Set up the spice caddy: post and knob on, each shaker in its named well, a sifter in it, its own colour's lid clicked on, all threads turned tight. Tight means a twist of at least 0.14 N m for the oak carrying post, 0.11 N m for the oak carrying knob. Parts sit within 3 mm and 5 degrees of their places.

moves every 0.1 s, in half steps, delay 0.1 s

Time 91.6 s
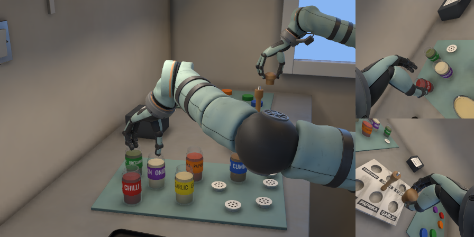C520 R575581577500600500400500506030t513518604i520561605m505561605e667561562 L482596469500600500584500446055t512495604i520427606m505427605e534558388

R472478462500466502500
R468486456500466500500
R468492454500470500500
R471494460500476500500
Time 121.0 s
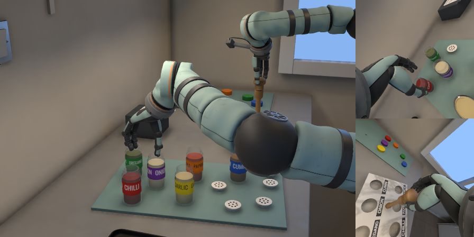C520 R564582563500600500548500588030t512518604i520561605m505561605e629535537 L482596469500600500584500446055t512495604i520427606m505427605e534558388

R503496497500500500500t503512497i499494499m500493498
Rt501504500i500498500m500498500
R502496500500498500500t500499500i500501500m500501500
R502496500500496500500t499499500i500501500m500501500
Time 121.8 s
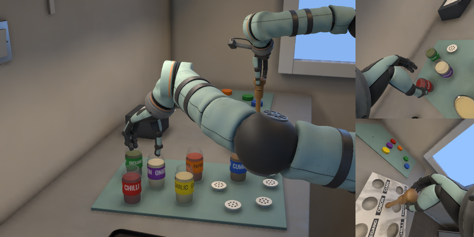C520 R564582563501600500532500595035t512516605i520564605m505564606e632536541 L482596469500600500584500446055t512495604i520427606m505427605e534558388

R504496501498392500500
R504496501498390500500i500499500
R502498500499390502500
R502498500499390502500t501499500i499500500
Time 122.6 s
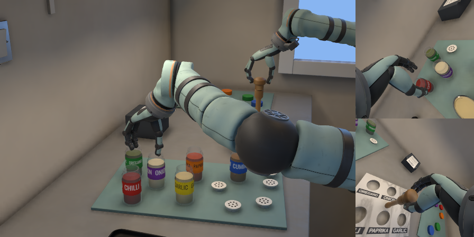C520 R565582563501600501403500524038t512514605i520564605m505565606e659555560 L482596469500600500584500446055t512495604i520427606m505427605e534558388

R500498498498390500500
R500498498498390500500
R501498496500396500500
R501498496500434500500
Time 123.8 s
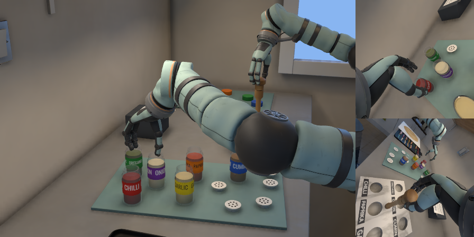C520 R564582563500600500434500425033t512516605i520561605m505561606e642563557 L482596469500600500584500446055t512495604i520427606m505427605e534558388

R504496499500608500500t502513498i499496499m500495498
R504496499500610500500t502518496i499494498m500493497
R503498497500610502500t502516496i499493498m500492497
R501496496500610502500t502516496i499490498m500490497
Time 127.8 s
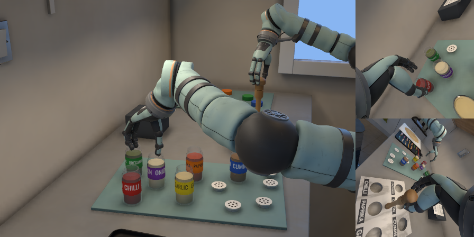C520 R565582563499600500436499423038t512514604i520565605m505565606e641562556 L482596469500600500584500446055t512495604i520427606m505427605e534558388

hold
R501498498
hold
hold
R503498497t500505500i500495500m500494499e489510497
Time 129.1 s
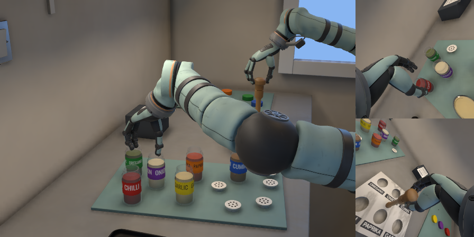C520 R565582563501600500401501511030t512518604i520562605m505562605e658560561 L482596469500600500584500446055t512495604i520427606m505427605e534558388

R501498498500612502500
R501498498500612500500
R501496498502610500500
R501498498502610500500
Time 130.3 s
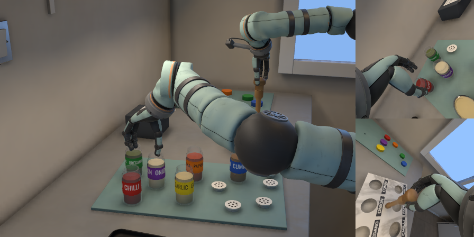C520 R564582563500600500548500588030t512518604i520561605m505561605e628536537 L482596469500600500584500446055t512495604i520427606m505427605e534558388

hold
R504496499
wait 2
R504496499500498500500t501508499i499496500m500496499
Rt500501500i500500501m500499500
R504496499500498500500t500499500i500501500m500501500
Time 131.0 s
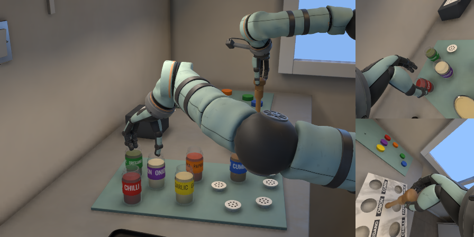C520 R564582563501600500548500588030t512518604i520561605m505561605e629536538 L482596469500600500584500446055t512495604i520427606m505427605e534558388

R504496499500490500500t500499500i500502500m500502500
R504498499500452500500t500498500m500502500
R504498499500412500500i500502500m500502500
R504498499499394502500
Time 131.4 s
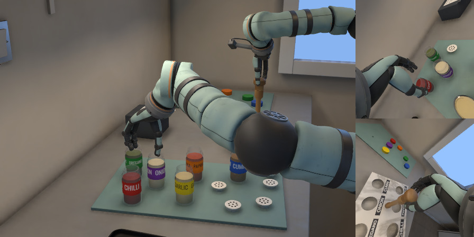C520 R564582563501600500533500595035t512516604i520563606m505563606e632536541 L482596469500600500584500446055t512495604i520427606m505427605e534558388

R504496501499390502500
R504496499500390500500
R502498500500390500500
R502498500498390500500
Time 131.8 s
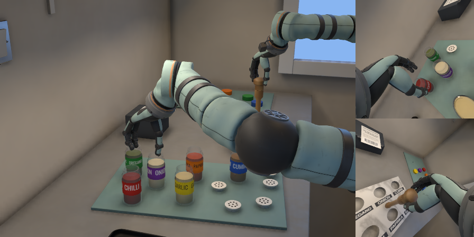C520 R565582563501600500453500588037t512515604i520565606m505564606e650546555 L482596469500600500584500446055t512495604i520427606m505427605e534558388

R502498500498390500500e538540521
R502498500498390500500m501500500
R502498500498390500500
R502498500498390500500
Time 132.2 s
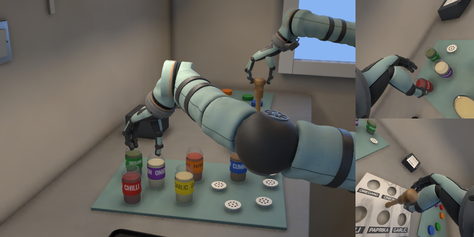C520 R565582563501600501403501524037t512515604i520565606m505564606e659555560 L482596469500600500584500446055t512495604i520427606m505427605e534558388

R500498498498390500500
R500498498498390500500
R501498496500398500500
R501498496500436502500
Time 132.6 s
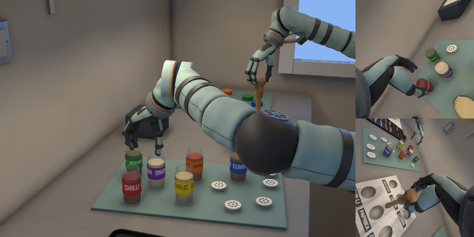C520 R565582563500600500417500444037t512515604i520565606m506565606e649562559 L482596469500600500584500446055t512495604i520427606m505427605e534558388

R503498495500476500500
hold
hold
R500498498502504500500t500503500i500497500m500497500
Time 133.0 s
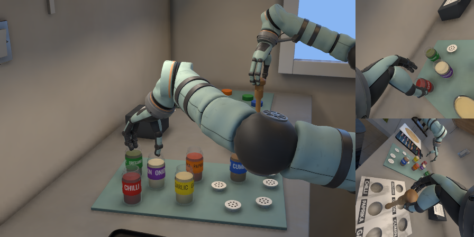C520 R565582563499600499437499423037t512515604i520565606m506565606e641562557 L482596469500600500584500446055t512495604i520427606m505427605e534558388

R498498499502512500500t500505500i500494500m500494500e496514499
R500498498500550500500
R503498497500590500500t501504499i499498499m500498499
R506498499500606500500t502514497i499495499m499496498
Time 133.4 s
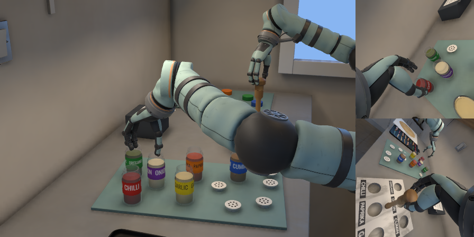C520 R564582563500600500430500429033t512516605i520561606m506561606e645564558 L482596469500600500584500446055t512495604i520427606m505427605e534558388

R503498497500610502500t503523494i499491498m499491497
R501498498500610502500t503524493i499488497m499489496
R501496498500610500500t503524493i498487497m500487496
R500498498500610500500i498487497
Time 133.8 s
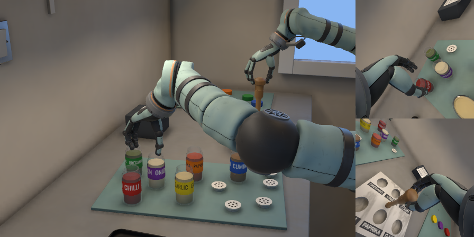C520 R565582563500600501401500511030t512519604i520561605m505561605e658559561 L482596469500600500584500446055t512495604i520427606m505427605e534558388

R500498498500610502500t504523493
R501498498500612500500t504524493
R501498498502612500500
R501498498502612500500
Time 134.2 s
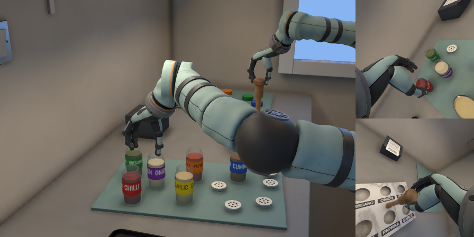C520 R565582563500600499441501581029t512518604i520561605m505561605e652551557 L482596469500600500584500446055t512495604i520427606m505427605e534558388

R501498498501612498500e414446437
R501498498501610498500
R501500498501604498500e413458417
R502498500502566500500
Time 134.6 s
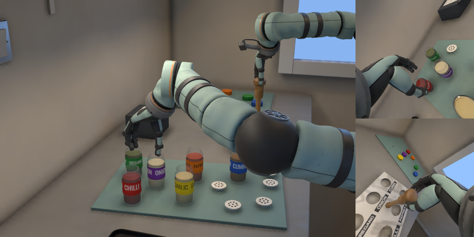C520 R564582563500600499521501598029t512518604i520561605m505561605e635539545 L482596469500600500584500446055t512495604i520427606m505427605e534558388

R502496500
hold
Rt508524493
Rt506518495i498491498m499490497
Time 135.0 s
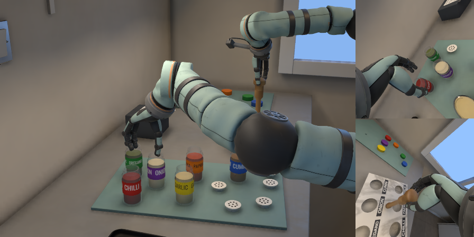C520 R564582563500600500547500588029t509519604i521560605m506561605e629536538 L482596469500600500584500446055t512495604i520427606m505427605e534558388

Rt502506499i499497499m500497499
R503498497500500500500t499500500i500501500m500501500
R503498497500498500500t500499500i500501500m500501500
R504496499500490500500t500498500i500502500m500501500
R504498499500456500500t500498500i500502500m500502500
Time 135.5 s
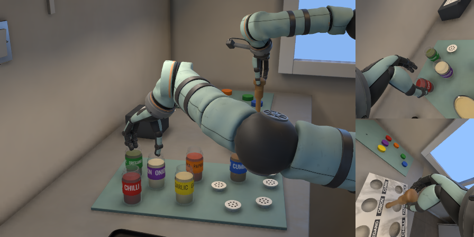C520 R564582563500600500546500589033t509517604i521562605m506563606e629536538 L482596469500600500584500446055t512495604i520427606m505427605e534558388

R504498499500420500500t500497500i500503500m500503500
R504498499500402500500m500503500
R504498501500398500500
R502496501498398500500t502499500i499500500m500499500
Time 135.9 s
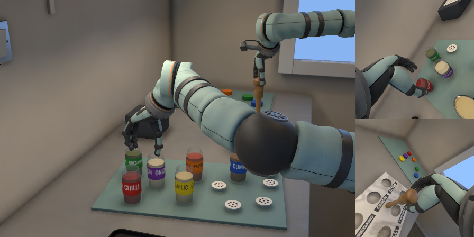C520 R564582563501600500506500600037t509515604i521565605m506565606e640540548 L482596469500600500584500446055t512495604i520427606m505427605e534558388

R502496500498398500500t503500500
R502498500499398502500
R502498500499398502500e545538524
R502498500498398500500t501500500
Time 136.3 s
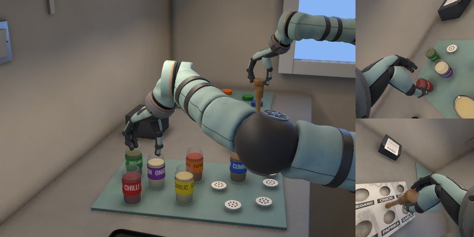C520 R564582563501600500427500569038t511514604i520565605m506565606e655550558 L482596469500600500584500446055t512495604i520427606m505427605e534558388

R502498500498398500500
R502498500498398500500
R500498500498404500500
R500498498499440502500
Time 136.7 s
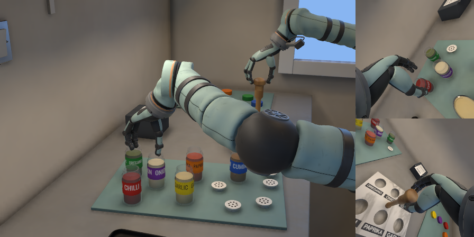C520 R565582563500600501400500508038t512514604i520565605m506565606e658557560 L482596469500600500584500446055t512495604i520427606m505427605e534558388

R501498496500478502500
hold
hold
R502498500500502500500t501502500i500497500m500497500
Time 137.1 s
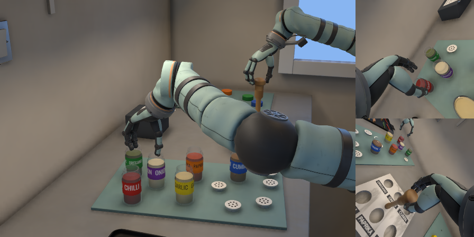C520 R564582563499600500404499472038t512514604i520565605m506565606e655560561 L482596469500600500584500446055t512495604i520427606m505427605e534558388

R502498500500510498500t501504500i500495500m500494500
R502498500500542498500t500504500i500495500
R501496498500576500500t500504500i500495500m500498500
R503496497500590502500t501505500i500498500m500497499
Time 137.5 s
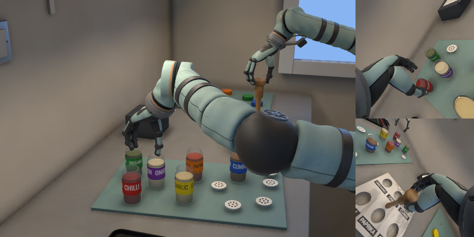C520 R564582563501600500401501486033t512516604i520562605m506562606e657559561 L482596469500600500584500446055t512495604i520427606m505427605e534558388

R503496497500594502500t502514497i499494498m500493497
R501496498500594500500t503523494i498490497m499488495
R501496498500588500500t503523493i498488497m499487495
R502496500500556500500t506523493i498487497m499486495
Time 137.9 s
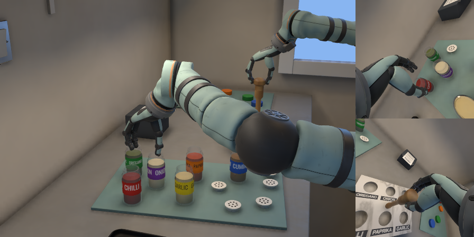C520 R565582563500600500411500545031t511518604i520561605m506562605e658552559 L482596469500600500584500446055t512495604i520427606m505427605e534558388

Rt508523493m500487496
Rt510523493
Rt510524493
R501498498500508500500
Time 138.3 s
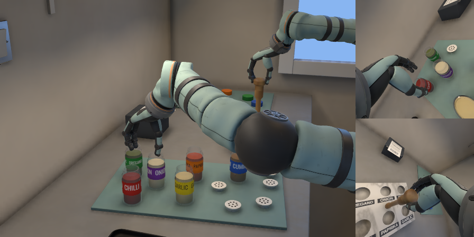C520 R565582563500600500430500571028t508519604i521560605m506560605e655549557 L482596469500600500584500446055t512495604i520427606m505427605e534558388

R501498498500548500500
R501498496500590498500e437458464
R501498496500608498500t511524492
R501498496502604500500
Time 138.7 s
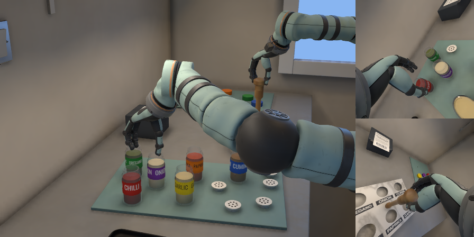C520 R565582563500600499458501591028t508519604i521560605m506560605e649545554 L482596469500600500584500446055t512495604i520427606m505427605e534558388

R499496496502566500500
R497496497502524500500t515522493m499491497
Rt517520494
R495496497500502500500t517518495i498489497m499494498
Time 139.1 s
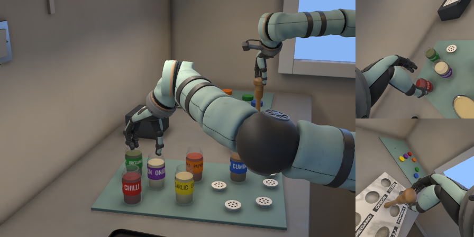C520 R565582563500600500505500600025t505520603i521560605m506557604e639539547 L482596469500600500584500446055t512495604i520427606m505427605e534558388

R500498498500500500500t516515496i498491498m500496499
Rm500496499
hold
hold
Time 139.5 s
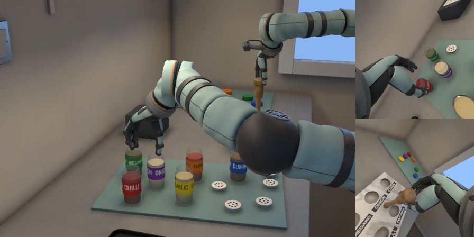C520 R566582563500600501505499600025t508520603i520560605m505556604e640539547 L482596469500600500584500446055t512495604i520427606m505427605e534558388

R493498496500504500500t512513497i498492498m500497499
R491498496498506500500t505506500i499497500m500499500
R491498496t500499500i501500500m500501500
R491494496i501501500m500501500
R495478495t501499500i501502500m500502500
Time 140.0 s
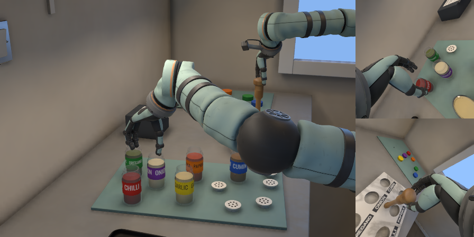C520 R566582563500600500507500600027t507519604i519561605m505557604e638538546 L482596469500600500584500446055t512495604i520427606m505427605e534558388

R499460494500498500500t502499500i500503500m500501500
R500452494500490500500t501496500i500505500m500503499
R500456490500482500500t503490500i500510500m500510500
R491464480500472502500t504488500i500511500m501513500
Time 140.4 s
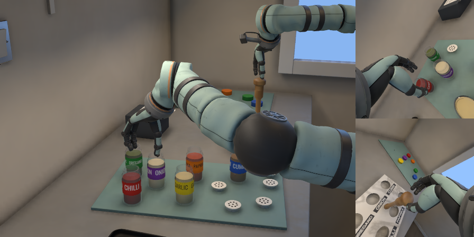C520 R564577563501600500506500600031t507517604i520563605m505560605e638536545 L482596469500600500584500446055t512495604i520427606m505427605e534558388

R478472468500464502500t504491501i500507500
R468486454500462500500
R459496442500462500500t502498501
R453506436500462500500t501500500m500501501
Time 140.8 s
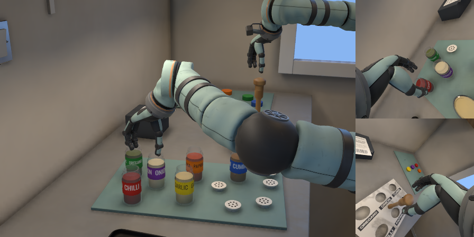C520 R559570556500600500480500598055t511505604i520573605m506572605e638536544 L482596469500600500584500446055t512495604i520427606m505427605e534558388

R451512430500462500500t501500500
R451518428500462500500
R449522428498462500500
R449524426499462502500
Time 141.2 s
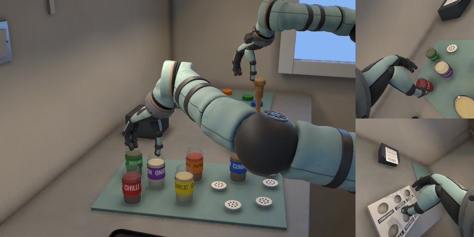C520 R548573541501600501452500588056t512505605i520573605m506573606e631539542 L482596469500600500584500446055t512495604i520427606m505427605e534558388

R449528426499462502500
R449530426500462500500
R451532428500462500500
R451538428499462502500
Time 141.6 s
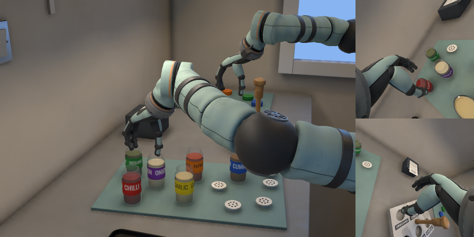C520 R537579527501600500432500573056t513505605i520573605m506573606e622545537 L482596469500600500584500446055t512495604i520427606m505427605e534558388

R450540426499462502500
R449540426499462502500
R449542426499462502500
R450544426500462502500
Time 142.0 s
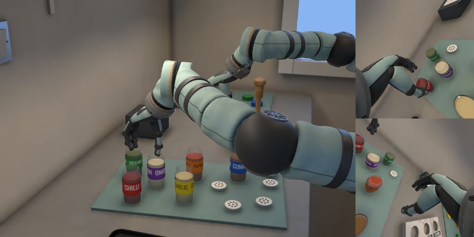C520 R524589508501600500412500547056t513505605i520573605m506573606e612553531 L482596469500600500584500446055t512495604i520427606m505427605e534558388

R453542429500464502500
R464532445498472500500
R474520463498482500500
R489510482500490502500
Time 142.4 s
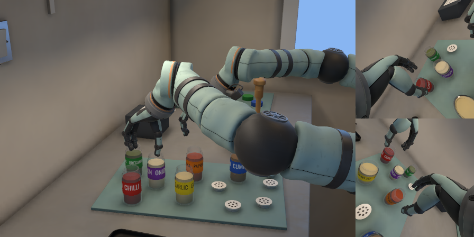C520 R514598493501600500403501523056t513505605i520573605m506573606e604562521 L482596468500600500584500446055t512495604i520427606m505427605e534558388

hold
hold
hold
hold
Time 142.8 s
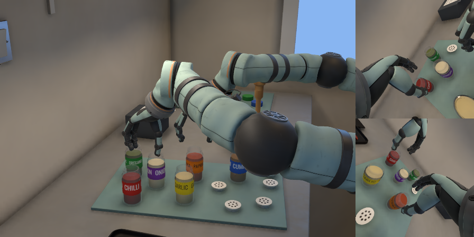C520 R512599491500600501402500518056t513505605i520573605m506573606e602563519 L482596469500600500584500446055t512495604i520427606m505427605e534558388

hold
hold
R505496503
hold
hold
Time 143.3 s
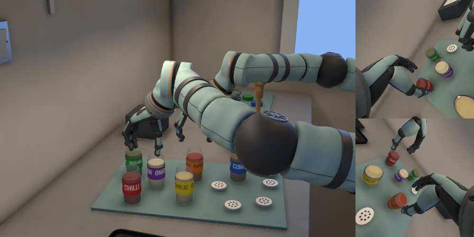C520 R512599491500600501402500518056t513505605i520573605m506573606e602563519 L482596468500600500584500446055t512495604i520427606m505427605e534558388

hold
R502510500
R501526498
R502536500
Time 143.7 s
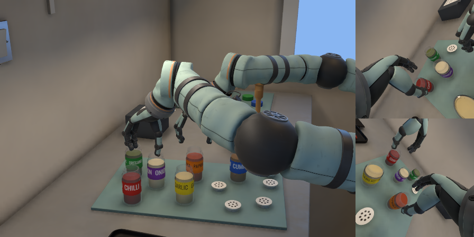C520 R511601491500600501402500518056t513505605i520573605m506573606e602564519 L482596468500600500584500446055t512495604i520427606m505427605e534558388

R504540501
R504534501
R504526501
R504512499
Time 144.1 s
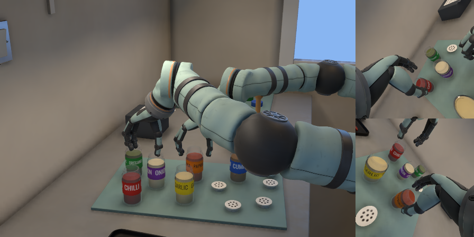C520 R511609491500600501402500518056t513505605i520573605m506573606e602568520 L482596469500600500584500446055t512495604i520427606m505427605e534558388

hold
R504498501
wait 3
Rt500505500i500494500m500494500
Rt500511500i500489500m500489500
